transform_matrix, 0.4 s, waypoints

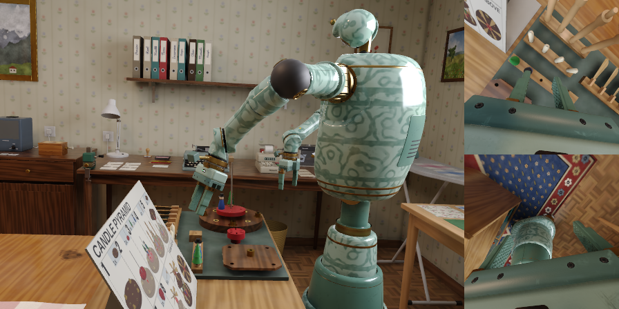R 370 -173 85, 0 1 -100, 0 -100 -1, 110. L 234 579 159, 14 35 -93, 93 -38 0, 41. Base. Camera -485 1351 483, 61 -78 -15, -78 -62 5
right matrix: 1.000 -0.004 0.005 0.370 -0.004 -1.000 0.006 -0.173 0.005 -0.006 -1.000 0.085; gripper: 0.110
left matrix: 0.348 0.927 0.143 0.234 0.858 -0.376 0.349 0.579 0.377 0.001 -0.926 0.159; gripper: 0.041
base: 0.000 0.000 0.000

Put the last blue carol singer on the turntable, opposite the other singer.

right matrix: 1.000 -0.003 0.002 0.370 -0.003 -1.000 0.005 -0.173 0.002 -0.005 -1.000 0.085
left matrix: -0.057 0.998 -0.019 0.211 0.925 0.060 0.376 0.598 0.377 0.004 -0.926 0.106
